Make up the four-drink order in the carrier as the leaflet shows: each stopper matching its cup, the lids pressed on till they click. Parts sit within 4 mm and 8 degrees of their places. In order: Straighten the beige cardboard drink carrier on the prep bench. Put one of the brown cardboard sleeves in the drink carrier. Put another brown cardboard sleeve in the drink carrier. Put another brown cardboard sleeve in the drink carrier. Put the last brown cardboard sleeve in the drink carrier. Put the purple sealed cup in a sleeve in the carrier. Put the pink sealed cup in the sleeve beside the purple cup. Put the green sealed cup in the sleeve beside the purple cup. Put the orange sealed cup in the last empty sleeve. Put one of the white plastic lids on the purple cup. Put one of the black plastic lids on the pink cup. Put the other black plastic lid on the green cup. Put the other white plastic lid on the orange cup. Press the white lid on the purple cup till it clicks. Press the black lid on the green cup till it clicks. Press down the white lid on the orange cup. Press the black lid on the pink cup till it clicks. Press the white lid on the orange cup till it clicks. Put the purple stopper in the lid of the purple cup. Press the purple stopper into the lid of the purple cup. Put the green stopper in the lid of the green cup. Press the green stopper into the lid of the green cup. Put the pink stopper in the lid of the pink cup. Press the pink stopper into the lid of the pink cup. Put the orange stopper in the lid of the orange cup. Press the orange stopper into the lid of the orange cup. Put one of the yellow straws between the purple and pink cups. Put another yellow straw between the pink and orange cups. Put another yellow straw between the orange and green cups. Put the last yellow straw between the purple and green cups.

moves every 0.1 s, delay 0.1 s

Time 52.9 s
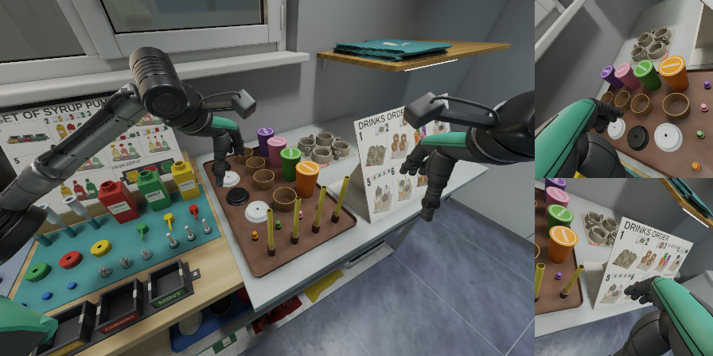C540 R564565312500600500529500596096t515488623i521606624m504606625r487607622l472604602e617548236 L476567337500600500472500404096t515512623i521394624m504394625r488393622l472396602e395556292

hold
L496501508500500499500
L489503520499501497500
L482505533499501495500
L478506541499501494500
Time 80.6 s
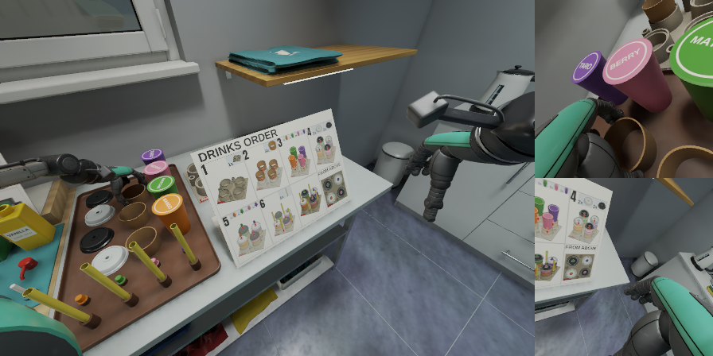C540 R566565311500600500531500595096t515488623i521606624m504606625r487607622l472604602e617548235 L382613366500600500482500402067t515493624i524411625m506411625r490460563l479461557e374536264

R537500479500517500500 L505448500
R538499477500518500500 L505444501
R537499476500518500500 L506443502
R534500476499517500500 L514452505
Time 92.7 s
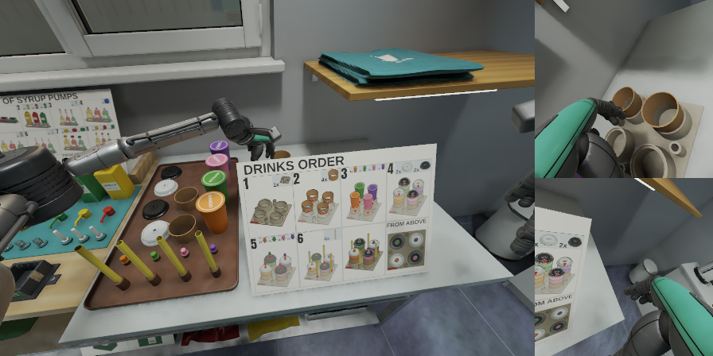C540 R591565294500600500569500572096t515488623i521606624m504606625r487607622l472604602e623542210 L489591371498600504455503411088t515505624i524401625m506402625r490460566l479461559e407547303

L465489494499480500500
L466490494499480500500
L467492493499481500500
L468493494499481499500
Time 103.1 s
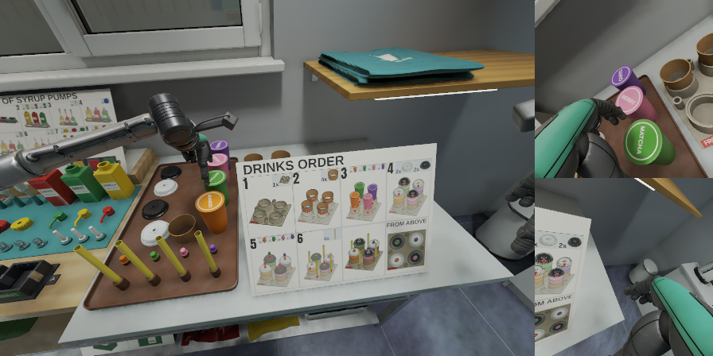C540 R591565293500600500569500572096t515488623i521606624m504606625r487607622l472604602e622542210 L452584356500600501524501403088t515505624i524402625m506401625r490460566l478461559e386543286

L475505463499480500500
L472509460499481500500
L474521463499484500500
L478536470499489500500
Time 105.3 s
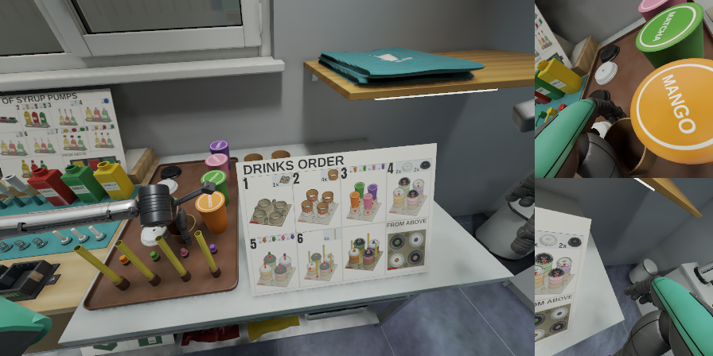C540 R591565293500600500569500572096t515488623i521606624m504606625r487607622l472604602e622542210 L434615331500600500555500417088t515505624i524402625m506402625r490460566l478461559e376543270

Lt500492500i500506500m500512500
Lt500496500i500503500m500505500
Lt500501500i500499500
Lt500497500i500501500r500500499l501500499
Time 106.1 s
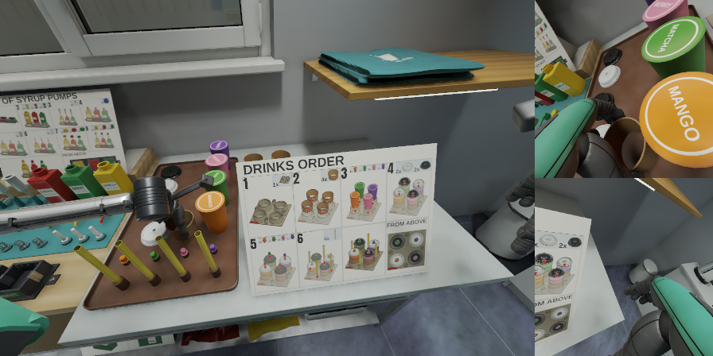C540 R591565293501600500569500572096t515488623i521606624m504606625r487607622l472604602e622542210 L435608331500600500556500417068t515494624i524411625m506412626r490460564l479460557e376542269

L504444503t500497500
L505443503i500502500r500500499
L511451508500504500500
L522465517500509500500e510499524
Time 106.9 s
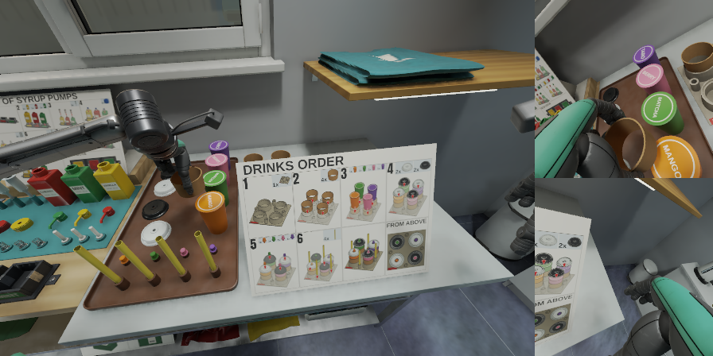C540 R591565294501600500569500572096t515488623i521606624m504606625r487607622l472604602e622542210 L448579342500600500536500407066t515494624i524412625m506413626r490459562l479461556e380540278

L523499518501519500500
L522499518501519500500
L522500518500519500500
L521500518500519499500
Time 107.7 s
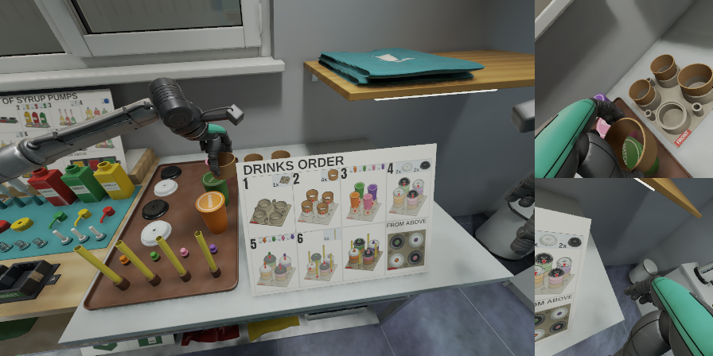C540 R591565294501600500569499572096t515488623i521606624m504606625r487607622l472604602e622542210 L466579357500600500483500401066t515494624i524412625m506413626r490459562l479461556e389542289

L525505520501519499500e514501514
L526512521501519499500
L526524521501517500500
L525538521500514500500
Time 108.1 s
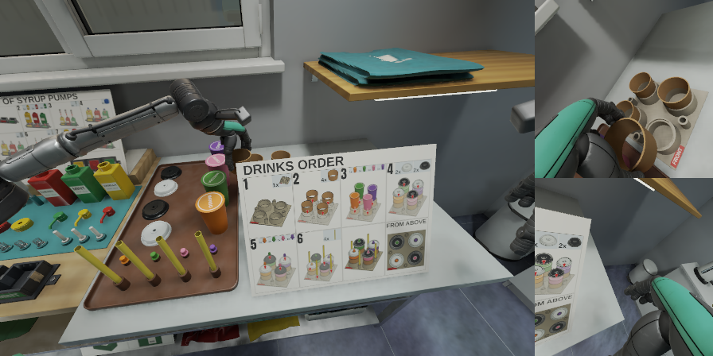C540 R591565294501600500569499572096t515488623i521606624m504606625r487607622l472604602e622542210 L477582365500600500457500410066t515494624i524412625m506413626r490459562l479461556e395543295

L522544519500509500500
L517543514500504499500
L511531508501501499500
L505516503
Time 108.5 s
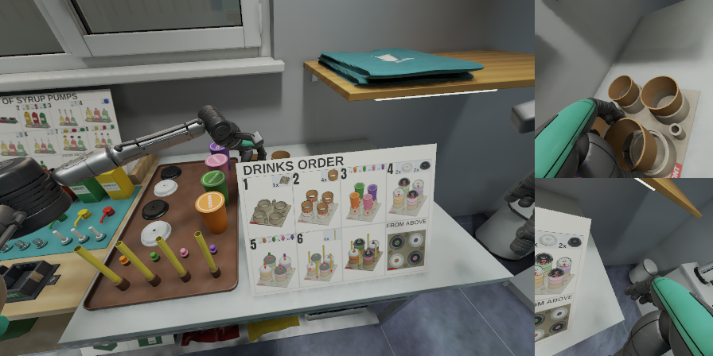C540 R591565294501600500569500572096t515488623i521606624m504606625r487607622l472604602e622542210 L485598372500600499447499415066t515494624i524413625m506413626r490459562l479461556e403550300

hold
hold
hold
L499508498502500501500
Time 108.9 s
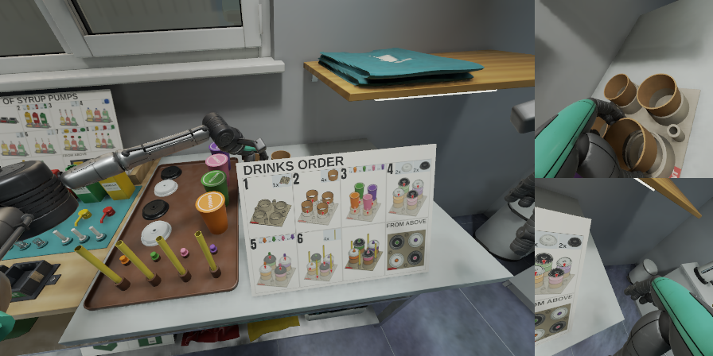C540 R591565294501600500569499572096t515488623i521606624m504606625r487607622l472604602e622542210 L486601373500600500447500415066t515494624i524413625m506413626r490459562l479461556e405551301

L499515496503500502500
L500517496
L500512499501500500500
hold
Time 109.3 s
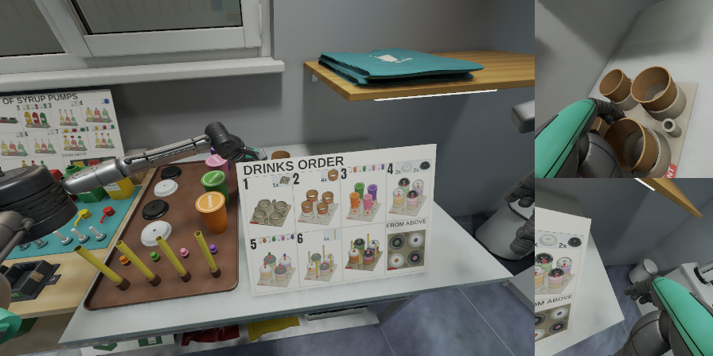C540 R591565294500600500569500572096t515488623i521606624m504606625r487607622l472604602e622542210 L486606372499600503447502415066t515494624i524413625m506413626r490459562l479461556e404553300

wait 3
L500500500
Lt500498500
Lt499500500i500501500m500501500
Lt500501500i500499500m500499500
Lt500502500i500498500m500498500
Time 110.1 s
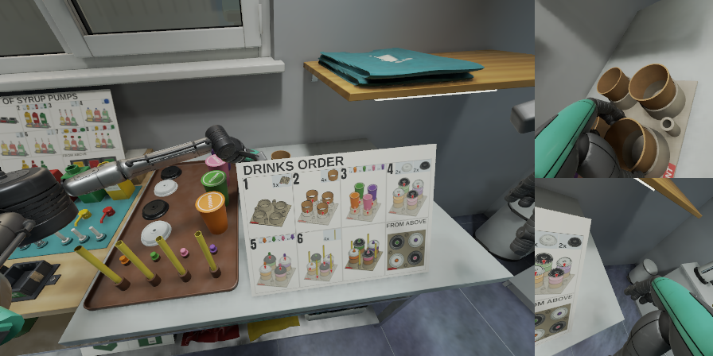C540 R591565294500600500569500572096t515488623i521606624m504606625r487607622l472604602e622542210 L486607372499600503447502415066t515494624i524413625m506413626r490459562l479461556e404554300

Lt500503500i500497500m500497500
Lt500503500i500496500m500496500
Lt500508500i500492500m500491500r500500502l500500501
Lt501509500i500491500m500491500l500500502
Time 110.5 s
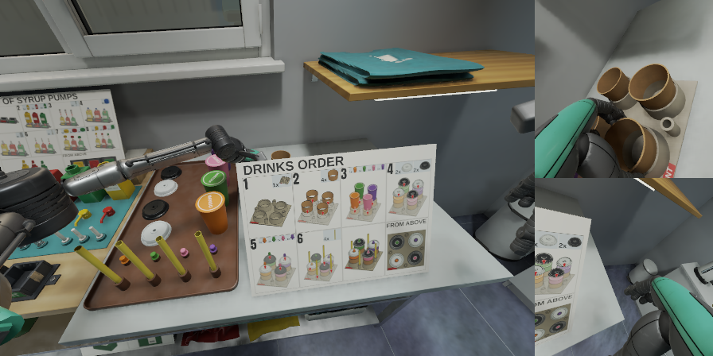C540 R591565294500600500569500572096t515488623i521606624m504606625r487607622l472604602e622542210 L486607372499600503447502415072t514497624i524409625m506410626r490459562l479461556e404554300

Lr500500502
Lr500500502l500500502
hold
hold
L498491501
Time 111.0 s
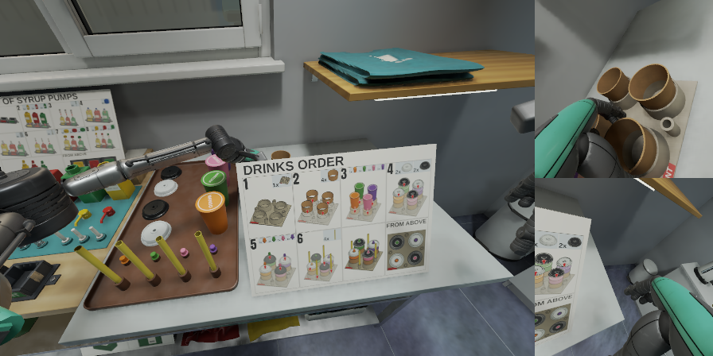C540 R591565294500600500569500572096t515488623i521606624m504606625r487607622l472604602e622542210 L486607372499600503447502415090t515506624i524400625m506401626r490459565l478461559e404554300

L496475504e497488501
L488464511
L478463522500499500500
L469467531499497500500
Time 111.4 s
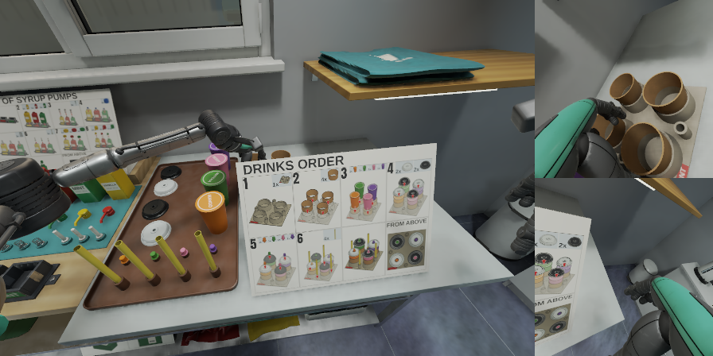C540 R591565293500600500569500572096t515488623i521606624m504606625r487607622l472604602e622542210 L482597375499600503447502415090t515506624i524400625m506401626r490459566l478461559e403550300

L465470535499496499500
L463478537499496499500
L462485539499495499500
L461494540499495500500
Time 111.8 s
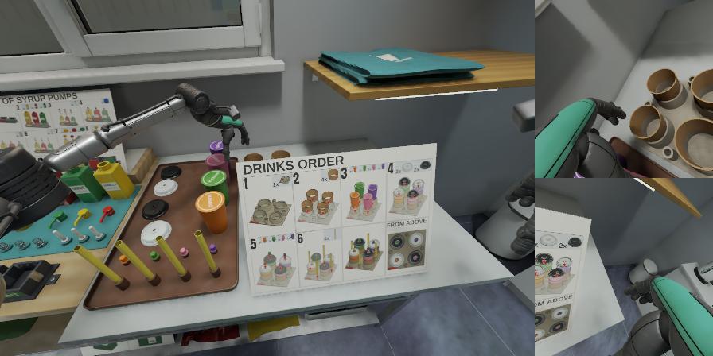C540 R591565293501600500569499572096t515488623i521606624m504606625r487607622l472604602e622542210 L468586390500600502452501413090t515506624i524400625m506401626r490459566l478461559e404546301

L460500540499495500500
L463508537499496500500e521496510
L469516531
L480516521
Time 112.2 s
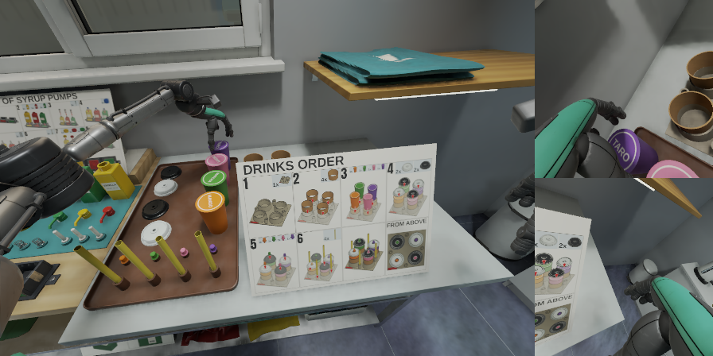C540 R591565294501600500569499572096t515488623i521606624m504606625r487607622l472604602e622542210 L453587406500600499457499410090t515506624i524400625m506401626r490459566l478461559e412545306

L491511509
hold
hold
hold
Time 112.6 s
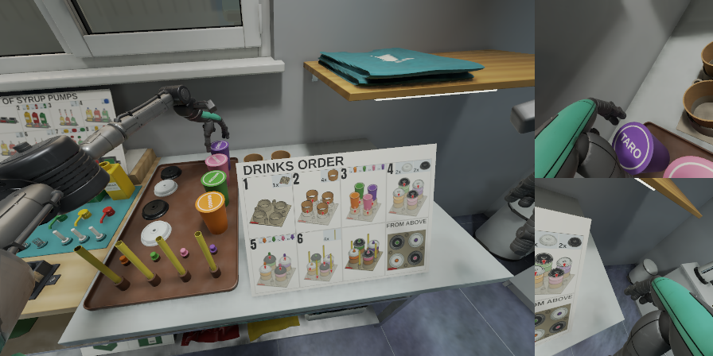C540 R591565294500600500569500572096t515488623i521606624m504606625r487607622l472604602e622542210 L449590410500600500457500410090t515506624i524400625m506401626r490459566l478461559e417546308

L500504502
L499508505
L500513504
L500517501
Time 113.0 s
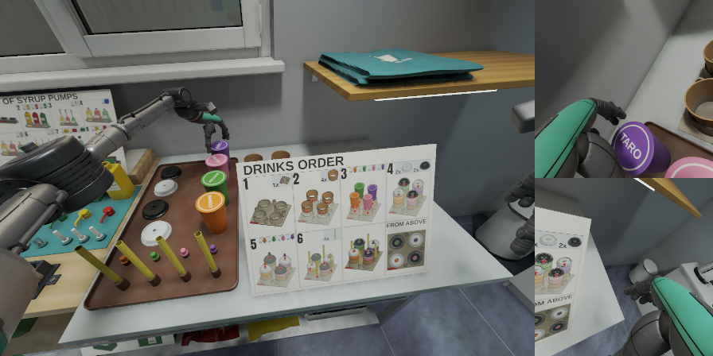C540 R591565294501600500569500572096t515488623i521606624m504606625r487607622l472604602e622542210 L449592411500600500457500410090t515506624i524400625m506401626r490459566l478461559e418546308

L500518500
L499515500
L500509500
hold
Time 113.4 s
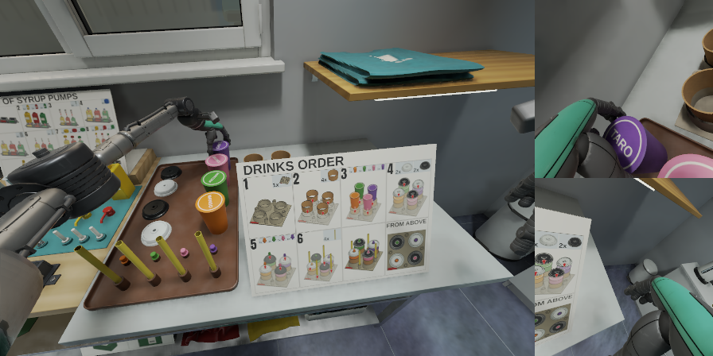C540 R591565294501600500569500572096t515488623i521606624m504606625r487607622l472604602e622542210 L449599411500600500457500410090t515506624i524400625m506401626r490459566l478461559e420549308

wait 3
Lt500497500i500503500m500502500
Lt500491500i500508500m500508500
Lt500488500i500512500m500511500
Lt499488500i500511500m500511500
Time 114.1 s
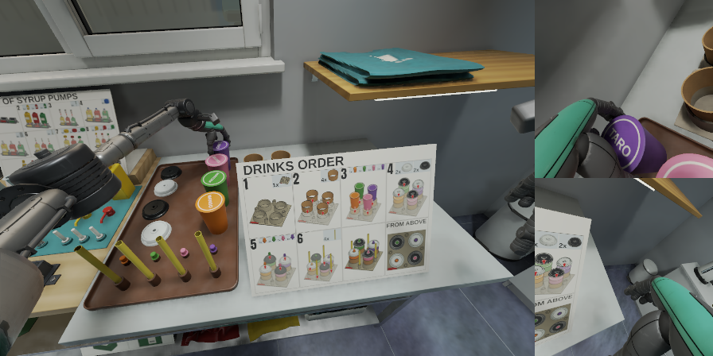C540 R591565294500600500569500572096t515488623i521606624m504606625r487607622l472604602e622542210 L449600411500600500457500410078t516500624i524407626m506406626r490459566l478461559e420549308

Lt499498500i499500500m500501500
Lt500494500i500501500m500502499r500500499l501500499
Lt501488500i499504500m500504499r500500497l501500497
Lt501485499i500507500m500507499
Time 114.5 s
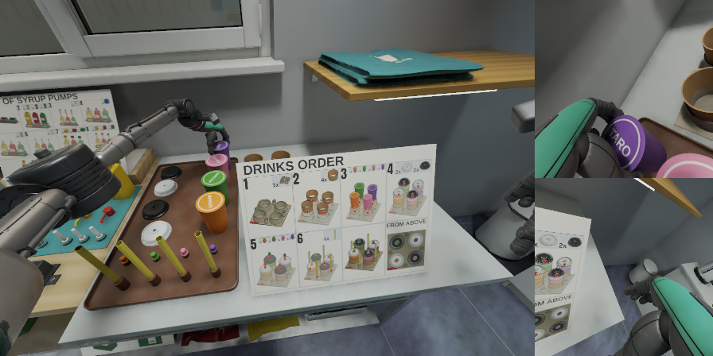C540 R591565294500600500569500572096t515488623i521606624m504606625r487607622l472604602e622542210 L449600411500600500457500410066t515493624i524412626m506412625r490459565l479461559e420549308

Lr500500497
Lt500485499i500509500m500508499r500500497l501500498
L501497499i499509500l501499498
L503483499r500500497l500500498
L508467499l500500498
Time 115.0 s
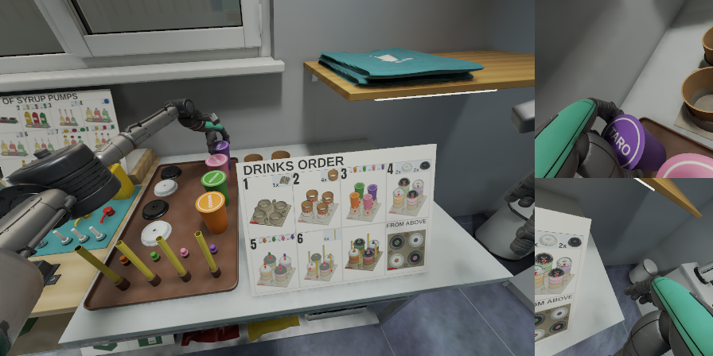C540 R591565294500600500569500572096t515488623i521606624m504606625r487607622l472604602e622542210 L449599411500600500457500410063t515491624i524413626m506413625r490459561l479460555e419549308

L519455497r499499497l500500498
L530452494
L538453493500499500500
L541458494r500499498l500499499
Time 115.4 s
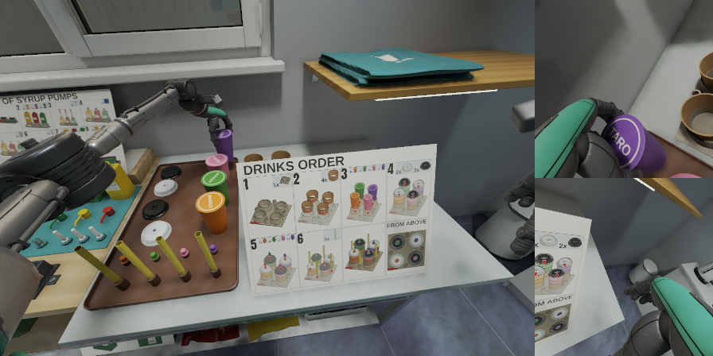C540 R591565294501600500569500572096t515488623i521606624m504606625r487607622l472604602e623542210 L456585410500600500457500410063t515492624i524413626m506414625r490459558l479460553e420544309

L547472493e518485506
L552485492500499500500e521490506
L556494490r500499499l500499499e524495506
L558497490500499499500e528497506
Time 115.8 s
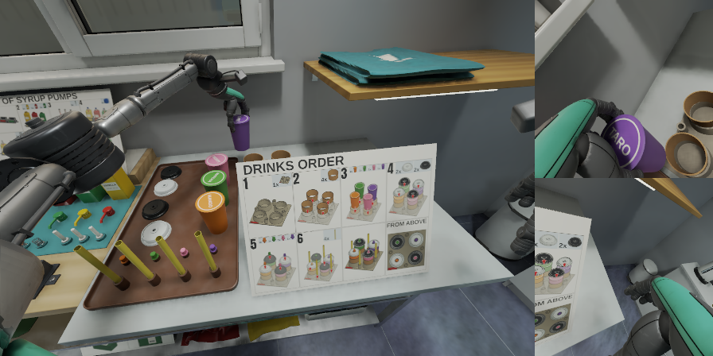C540 R591565293501600500569500572096t515488623i521606624m504606625r487607622l472604602e622542210 L475573407500600500459500409063t515492624i524413626m506414625r490458556l478459552e427538311

L557500490e531497506
L555503491500499500500e534498504
L548507492e532500502
L537510494e526502501
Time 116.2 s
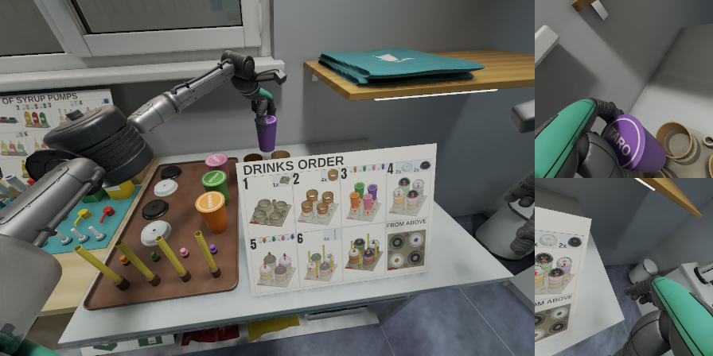C540 R591565293501600500569500572096t515488623i521606624m504606625r487607622l472604602e622542210 L498573403500600500460500408063t515492624i524413626m506414625r490457556l478458551e439537313

L520507496
L507503498
hold
hold
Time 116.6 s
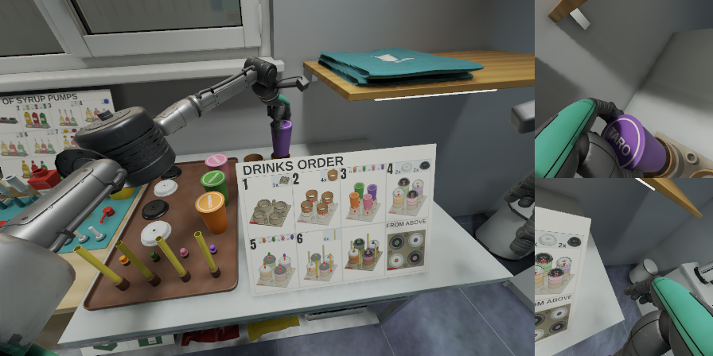C540 R591565294500600500569500572096t515488623i521606624m504606625r487607622l472604602e622542210 L508576401500600500460500408063t515492624i524413626m506414625r490457556l478458551e446538313

hold
hold
L500497499
hold
hold
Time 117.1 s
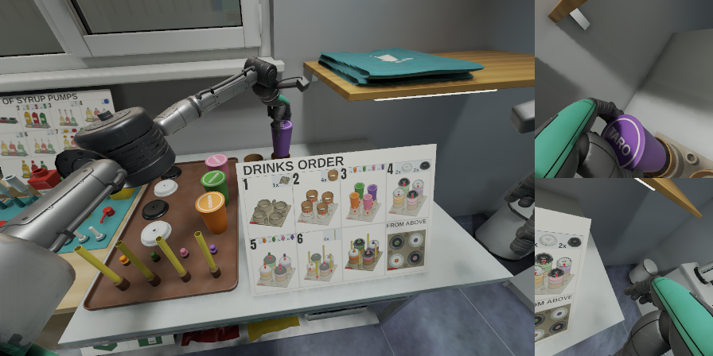C540 R591565294500600500569500572096t515488623i521606624m504606625r487607622l472604602e622542210 L508577401500600500460500408063t515492624i524413626m506414625r490457556l478458551e446538313

hold
L498510501500500499500
L497524502500500498500
L497536502
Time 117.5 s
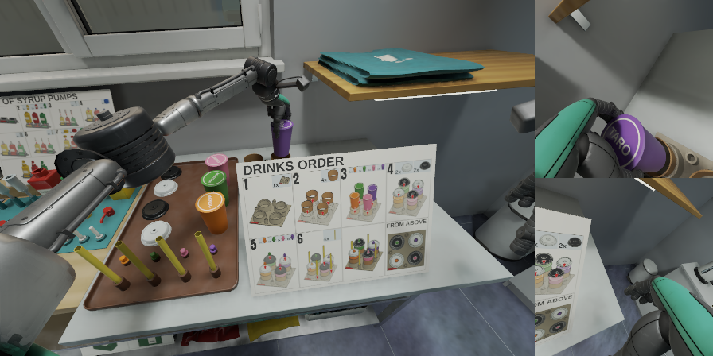C540 R591565294500600500569500572096t515488623i521606624m504606625r487607622l472604602e622542210 L508577402500600501460501408063t515492624i524413626m506413625r490457556l478458551e446539313

L499538501
L500534500
L500526499
L500518499
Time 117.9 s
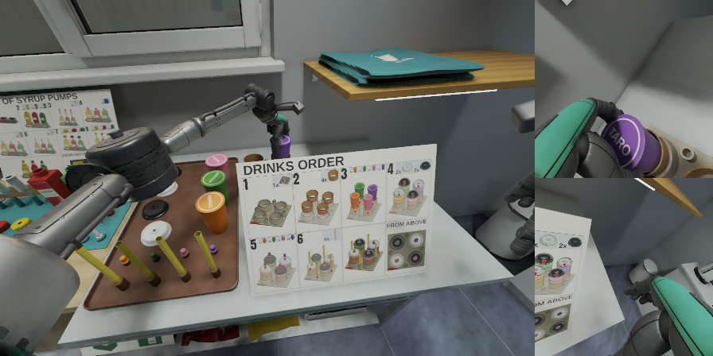C540 R591565294500600500569500572096t515488623i521606624m504606625r487607622l472604602e622542210 L507593402502600500460501408063t515492624i524413626m506414625r490457556l478458551e445546312

L500513499
L500507499
hold
hold
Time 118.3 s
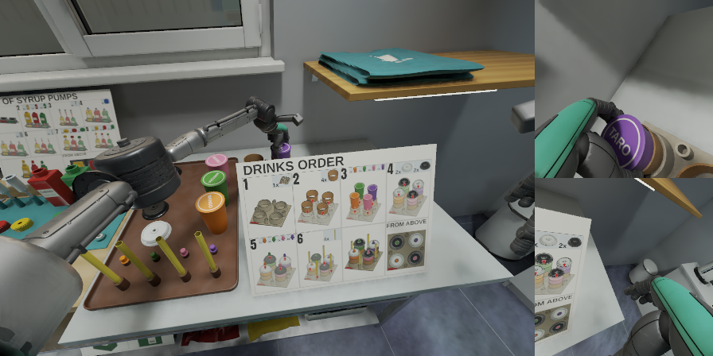C540 R591565294500600500569500572096t515488623i521606624m504606625r487607622l472604602e622542210 L507599402502600500460501408063t515492624i524413626m506414625r490457556l478458551e445549312

hold
L499499500t501493500i500504500m500504500
Lt500501500i500501500m500501500
Li500499500m500499500
L500499499t499501500i500498500m500498500
Lt500501500i500497500m500497500
Lt500502500i500497500m500497500
Lt500509500i500492500m500492500r500500503l500501503
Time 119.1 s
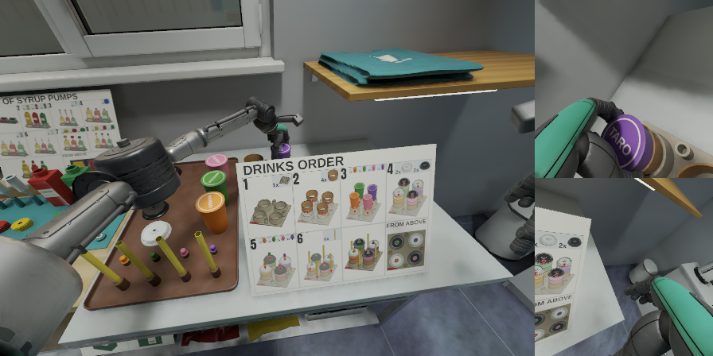C540 R591565294500600500569500572096t515488623i521606624m504606625r487607622l472604602e622542210 L507599402502600500460501408068t515494624i524410626m506411625r490457556l478458551e445549312

Lt500511500i500490500m500490500r500501503
Lt500509500i500494500r500502507l501502506
Lr500501504l500501503
Ll500500503
